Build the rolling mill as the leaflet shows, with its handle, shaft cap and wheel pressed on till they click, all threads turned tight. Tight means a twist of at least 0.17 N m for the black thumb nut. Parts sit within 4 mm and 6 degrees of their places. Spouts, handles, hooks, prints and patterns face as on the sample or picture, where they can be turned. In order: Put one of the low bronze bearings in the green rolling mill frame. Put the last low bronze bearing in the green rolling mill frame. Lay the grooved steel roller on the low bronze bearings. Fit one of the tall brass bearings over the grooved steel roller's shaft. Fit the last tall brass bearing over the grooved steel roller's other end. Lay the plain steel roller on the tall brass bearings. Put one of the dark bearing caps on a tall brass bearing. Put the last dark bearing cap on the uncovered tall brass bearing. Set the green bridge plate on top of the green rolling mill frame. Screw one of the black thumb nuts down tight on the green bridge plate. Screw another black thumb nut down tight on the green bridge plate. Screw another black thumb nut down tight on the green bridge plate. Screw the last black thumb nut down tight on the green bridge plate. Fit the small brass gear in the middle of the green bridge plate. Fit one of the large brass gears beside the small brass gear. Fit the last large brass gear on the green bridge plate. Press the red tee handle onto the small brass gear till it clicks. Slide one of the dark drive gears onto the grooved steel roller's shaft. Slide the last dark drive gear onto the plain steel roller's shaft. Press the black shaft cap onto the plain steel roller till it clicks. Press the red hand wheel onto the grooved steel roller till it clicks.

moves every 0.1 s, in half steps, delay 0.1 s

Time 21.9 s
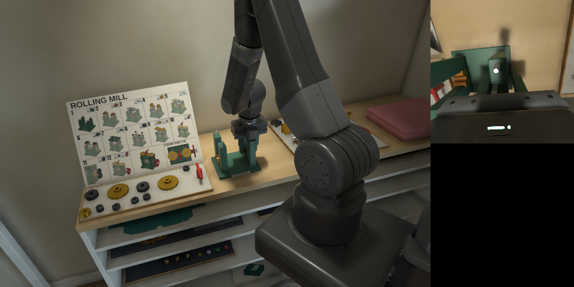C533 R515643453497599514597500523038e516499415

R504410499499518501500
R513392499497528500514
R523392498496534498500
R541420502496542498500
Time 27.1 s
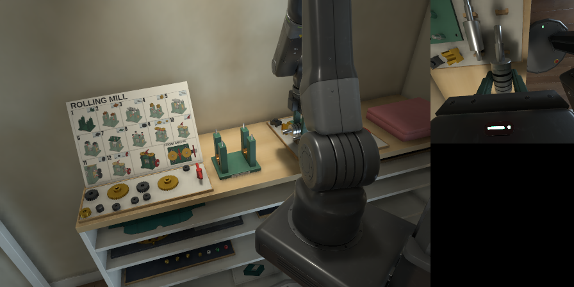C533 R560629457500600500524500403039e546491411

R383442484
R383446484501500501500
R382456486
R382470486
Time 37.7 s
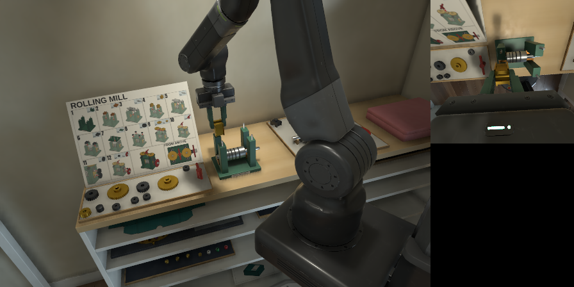C533 R490612447500600500597500524029e521487391

R501508499
R503518500
R501534501
R500548500
R500564497
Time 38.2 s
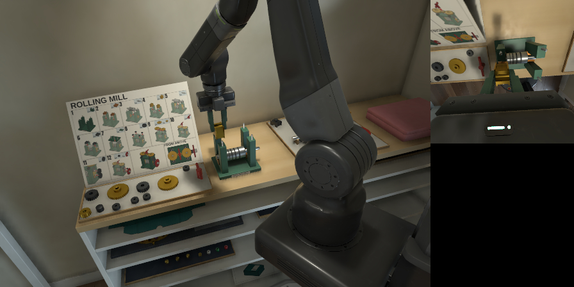C533 R490617447500600500597500524029e519488394

R501572499
R501568499
R501554499
R501532499
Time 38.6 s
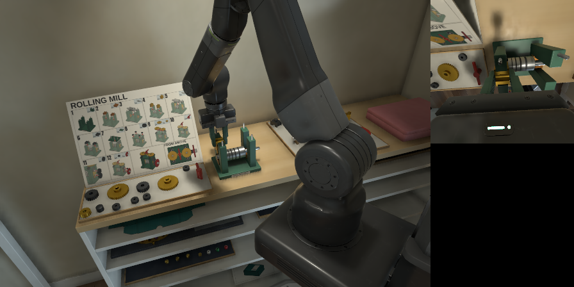C533 R490632447500600500597500524029e510494402

R501514499
hold
hold
R501500499500500500510
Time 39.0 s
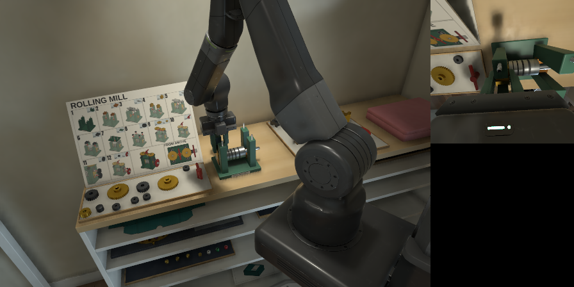C533 R490637447500600500597500524029e508497405

R501500499500500500509
hold
hold
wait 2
R500496497
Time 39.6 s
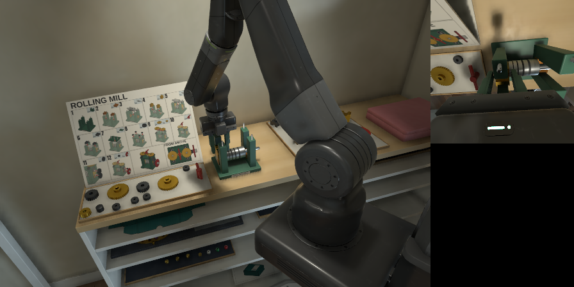C533 R490637447500600500597500524038e508497405

R500482497
R501460499
R506430500
R511410503500498500500
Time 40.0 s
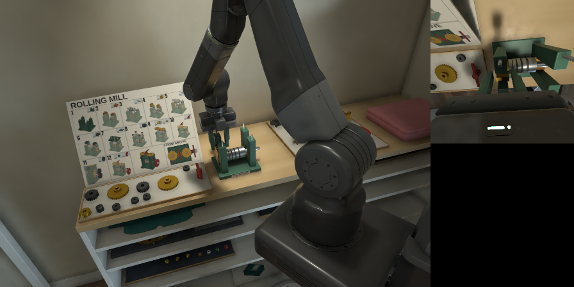C533 R490631447500600500597500524038e510495403

R532416514500494500500
R562438527500488500500
R592470542500482500500
R613494552500478500500
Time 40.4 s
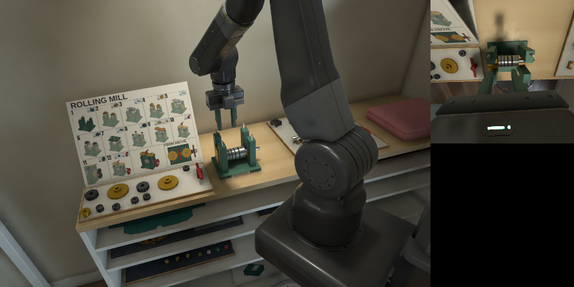C533 R497616450500600500596500529038e522488395

R623508557499478499500
R626512557500478497500
R626518557501476499500
R626522557501476499500
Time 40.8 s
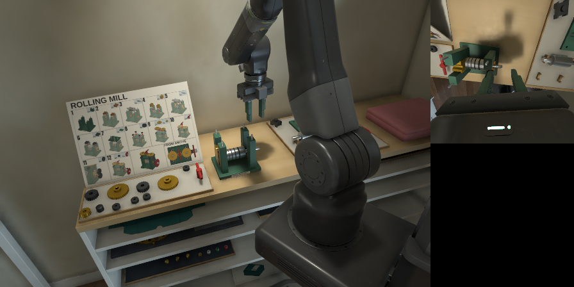C533 R522616462500600499590501544038e531488402

R624524556501476499500
R624526556501476499500
R623526557501476499500
R623526557500478497500
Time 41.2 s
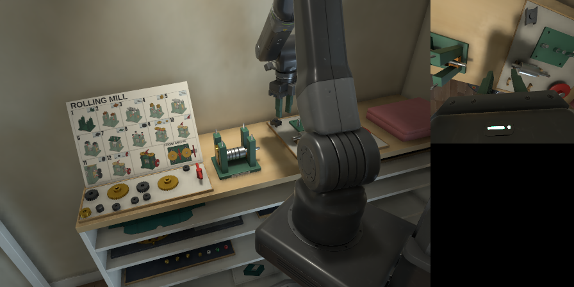C533 R552622476499600500579501561038e542493414

R624526556500478497500
R624526556501476499500
R623526557501476499500
R622526555501476499500
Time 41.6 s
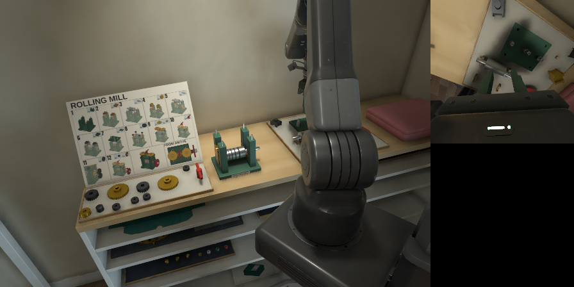C533 R579627488499600499567501574038e555501427

R622526555501476499500
R622526555501478499500
R617524554501478499500
R608522549501480499500
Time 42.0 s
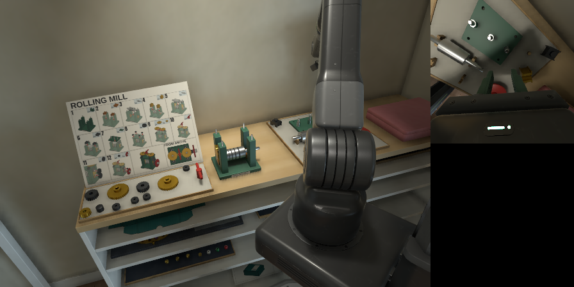C533 R605633501500600499554501584038e569513438

R581516536501484499500
R552510523501490499500
R524504511
hold
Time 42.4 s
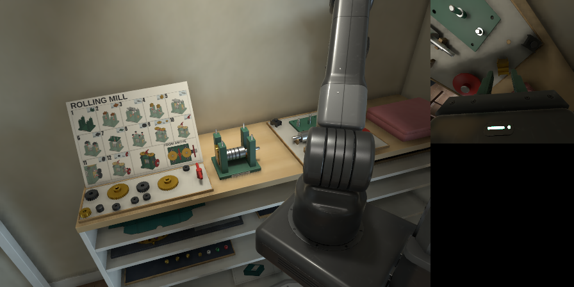C533 R621636508500600500545500589038e579523444

hold
R499498499500500500500
hold
hold
hold
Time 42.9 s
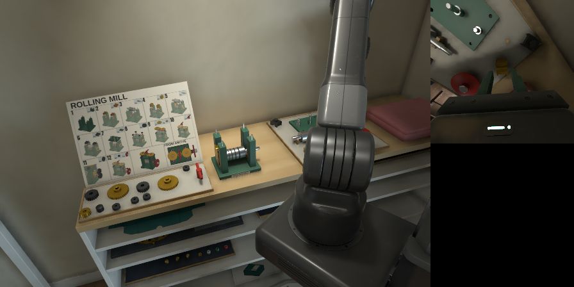C533 R621637508500600500545500589038e580524444

hold
R497498497
R497496497
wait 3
R499506499
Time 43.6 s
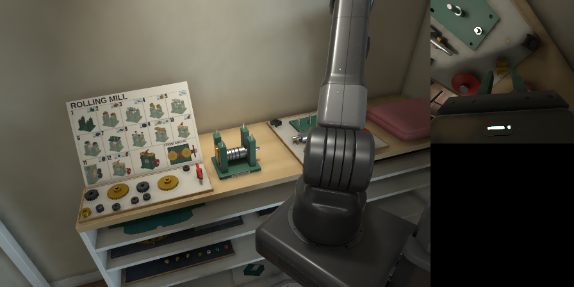C533 R621636508500600500545500589038e580524444

R500516497
R500530497
R500538497
R499538499
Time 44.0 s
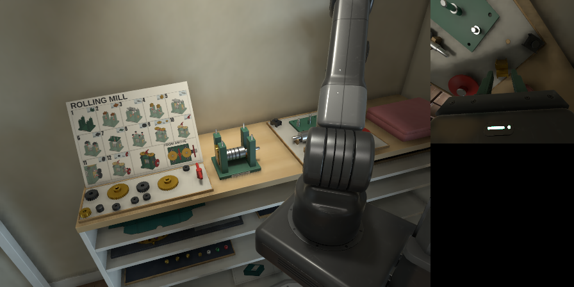C533 R621641508500600500545500589038e580526445

R499530499
R500518497
R500508497
R499502499
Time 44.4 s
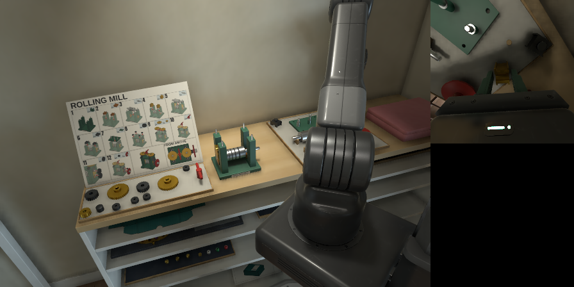C533 R621647508500600500545500589038e581530448

hold
hold
R500498497500500500462
hold
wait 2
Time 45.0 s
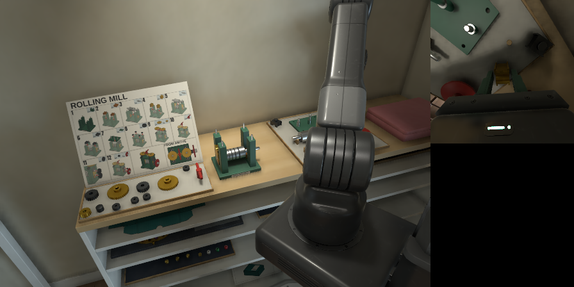C533 R621647508500600500545500589038e581530448

hold
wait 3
R499488499
R493474496500502500500
R475458485501506499500
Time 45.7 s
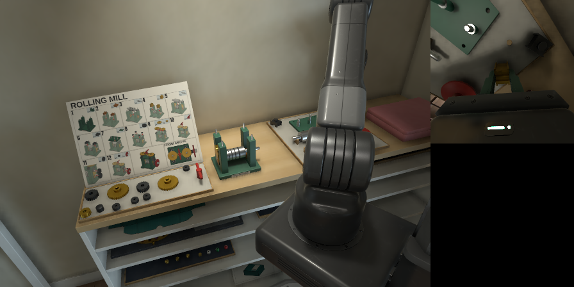C533 R621647508500600500545501589029e581530448

R453450473501510499500
R423450460500518500500
R401458448499522501500
R390462442500524500500
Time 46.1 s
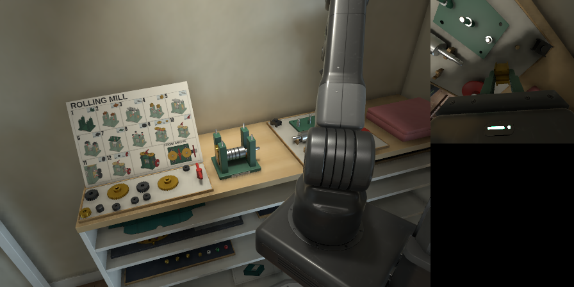C533 R611638503500600500552500585029e575519442

R386462440500526500500
R386464440499526501500
R387464439499526501500
R388464441499526501500
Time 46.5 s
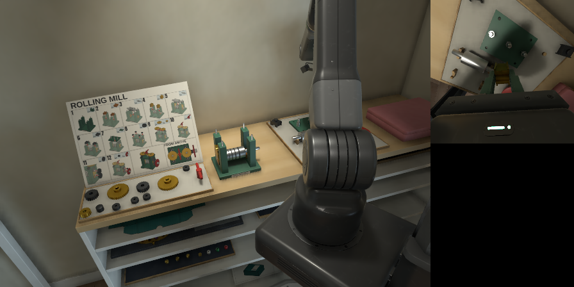C533 R587630490501600500567500574029e561505431

R387464439500526500500
R386464440500526500500
R387464439499526501500
R388464441500526503500
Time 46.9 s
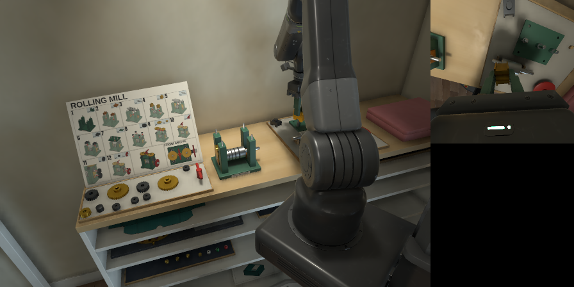C533 R562623478501600500580499560029e548495418

R387464442501526501500
R386462440500526500500
R386464440499526501500
R390472442499526501500
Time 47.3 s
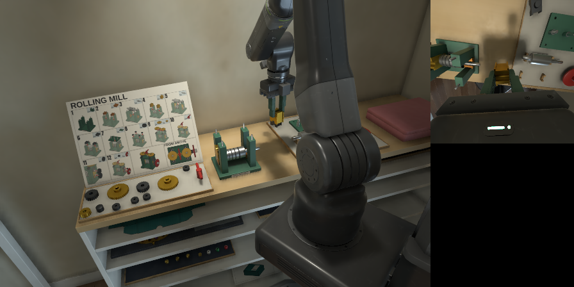C533 R538616465501600500590499543029e538488404

R398482448499524501500
R423492460499518501500
R450496476500512503500
R475498488
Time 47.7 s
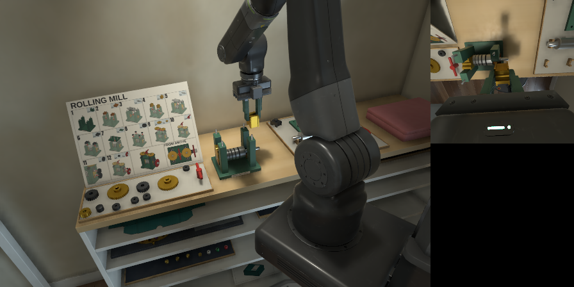C533 R518612454501600500596500527029e532485394

hold
hold
hold
hold
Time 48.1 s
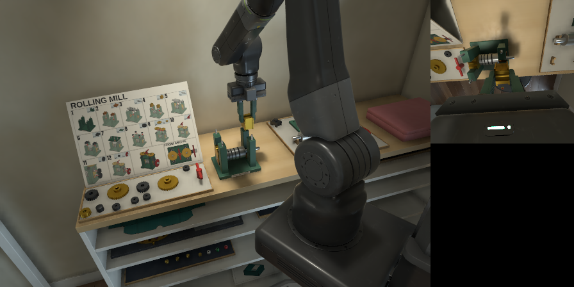C533 R514612453499600500597501525029e531485393

hold
R501498499
hold
R501498499
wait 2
R501506499
R501518499501500499500
R501534499
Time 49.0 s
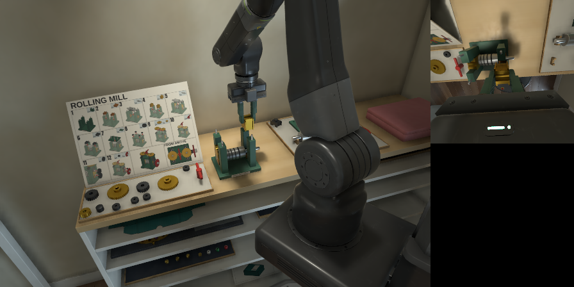C533 R515614453500600500597501525029e531485394

R500548497
R501564499
R501572499
R501566499
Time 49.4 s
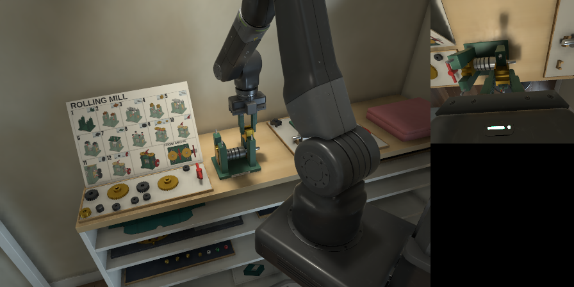C533 R515626453500600500597500525029e526489401

R501554499
R501534499
R501516499
hold
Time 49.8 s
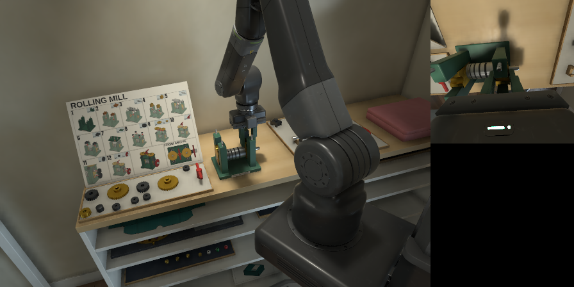C533 R515636453500600500597500524029e520495411

hold
R501502499500500500510
R501502499500500500509
hold
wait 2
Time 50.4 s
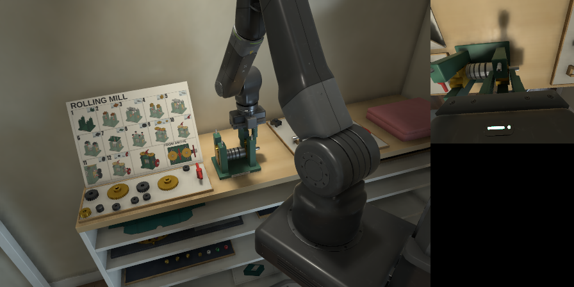C533 R515637453500600500597500525039e520495412

hold
R500488497
R501474499500502500500
R506448500500508500500
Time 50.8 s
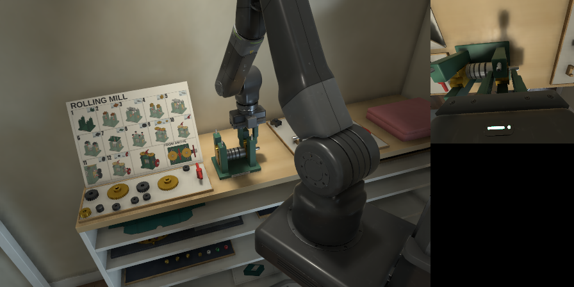C533 R515635453500600500597500524038e520495411

R511420503500518500500
R528412509500532500514
R549424520500546500500
R569456529500556500500
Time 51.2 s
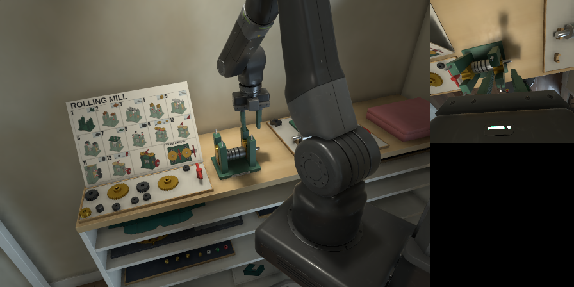C533 R519620455500600500600500507038e528488401

R581492533500560500500
R588520535500562500500
R591534538501564499500
R591540538501564499500
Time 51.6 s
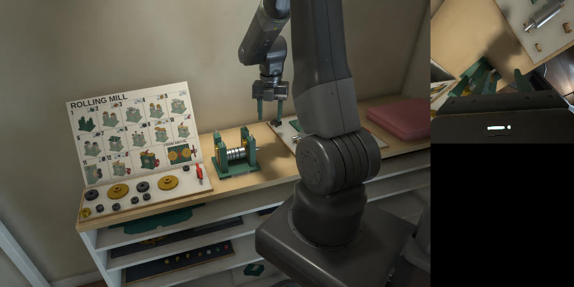C533 R537619462499600500593501462052e536488403

R590540536501562499500
R590540536500562500500
R590540536499562499500
R588540535500562497500
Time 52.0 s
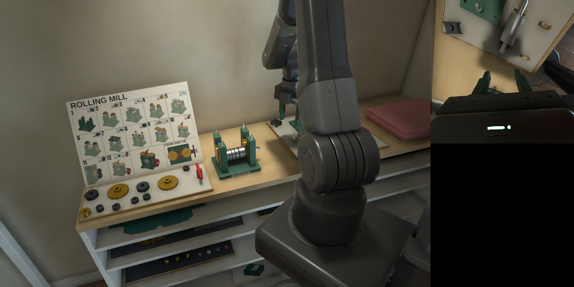C533 R556628471499600500565500424052e544493416

R584538533501560499500
R570530527501550499500
R549520520501534499500
R527510511501520499500
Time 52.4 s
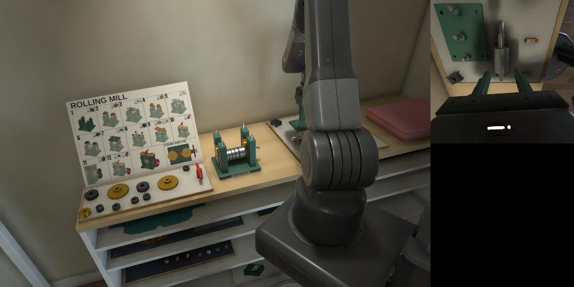C533 R573635478500600500530500405052e553501427

hold
hold
R499498499
hold
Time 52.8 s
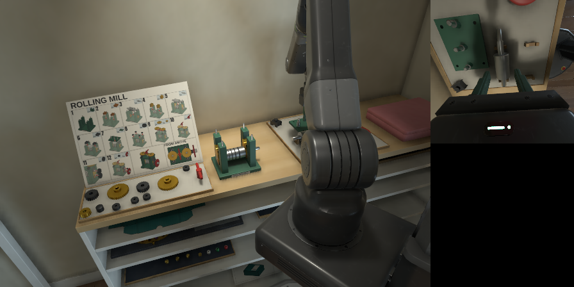C533 R575636478500600500524500403052e555502429

R499504499
R499512499
R499526499
R499542496
R497550497
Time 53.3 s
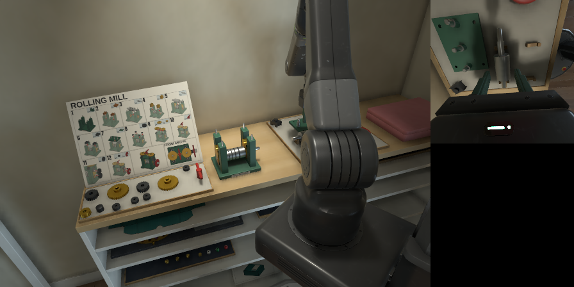C533 R575639479500600500524500403052e555504431

R499546499
R499534499
R500518497
R500508497
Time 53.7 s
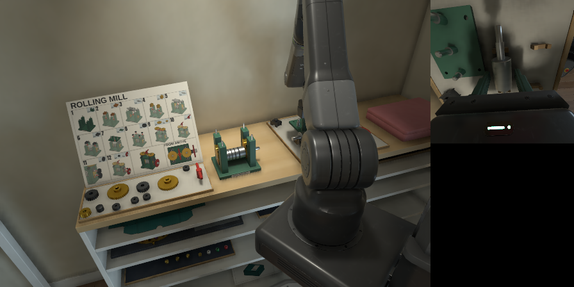C533 R575649479500600500524500403052e555510437

hold
hold
R500498497500500500460
R500498497500498500460
R499498499500500500460
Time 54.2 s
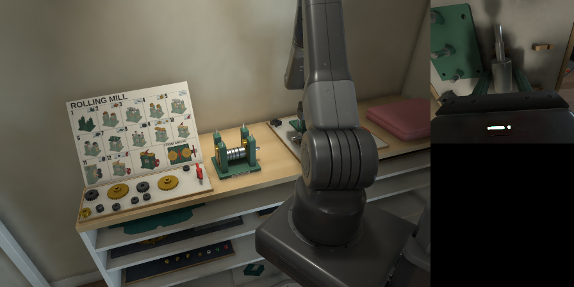C533 R575650478500600500524500403052e555511438

R499498499500500500460
R499498499501500501490
R499498499501500501490
R499498499500500500490
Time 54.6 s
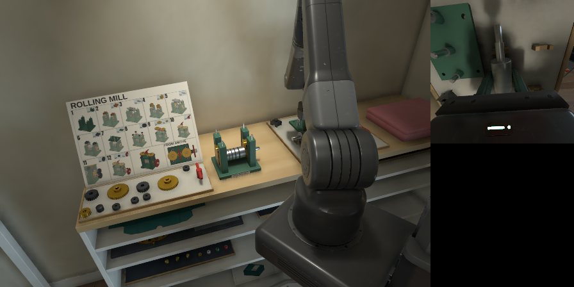C533 R575650478500600500525500403039e555511438

hold
hold
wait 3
R501488499
R500474497
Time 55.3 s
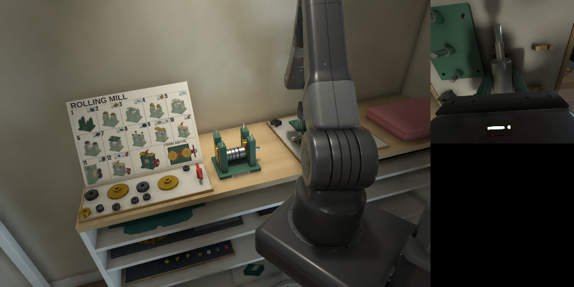C533 R575650478500600500525500403039e555511438

R494450497
R485432493
R462422483
R437426471
